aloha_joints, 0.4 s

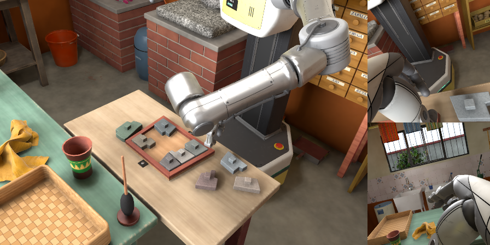R joints 40 60 -11 144 -138 68 -81, 512 -101 1009, 42 75 -51, 89 -23 39, 104, tips 9 -10 133, 25 112 135, 7 113 135, -11 113 131. L joints 72 64 -88 69 -62 102 47, 541 378 746, -8 17 -98, 89 45 1, 12, tips 16 -31 122, 18 -71 123, 7 -47 80, -11 -44 71. Torso joints 542. Camera 1040 878 1365, -47 -62 -63, -81 58 4
[1.265, 1.116, -1.542, 1.205, -1.076, 1.781, 0.817, 0.12, 0.016, -0.031, 0.122, 0.018, -0.071, 0.123, 0.007, -0.047, 0.080, -0.011, -0.044, 0.071, 0.705, 1.049, -0.191, 2.512, -2.401, 1.184, -1.417, 1.00, 0.009, -0.010, 0.133, 0.025, 0.112, 0.135, 0.007, 0.113, 0.135, -0.011, 0.113, 0.131, 0.542]

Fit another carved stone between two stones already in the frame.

[1.261, 1.165, -1.554, 1.255, -1.191, 1.817, 0.540, 0.12, 0.016, -0.031, 0.122, 0.018, -0.070, 0.123, 0.007, -0.047, 0.080, -0.011, -0.043, 0.071, 0.706, 1.049, -0.191, 2.512, -2.401, 1.184, -1.418, 1.00, 0.009, -0.010, 0.133, 0.025, 0.112, 0.135, 0.007, 0.113, 0.135, -0.011, 0.113, 0.131, 0.542]
